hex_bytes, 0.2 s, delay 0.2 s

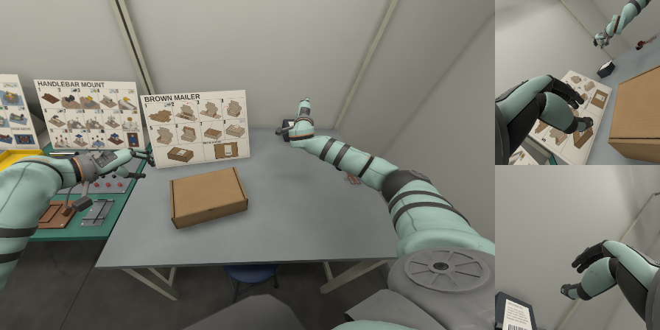R 229 353 655, 21 56 80, 18 -83 53, 33, tips 13 16 105, 18 62 105, 3 62 105. L -268 376 340, 34 86 37, -51 50 -70, 26, tips 13 -20 105, 17 -59 106, 4 -59 106. Base. Head -22 40. Camera 1391, 3 71 70, 100 -4 0

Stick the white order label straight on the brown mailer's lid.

7BC8748847AA7BD81B9F98017D180D800800800800800800800800800800800800AB2800800800800800800800800800800800800800800
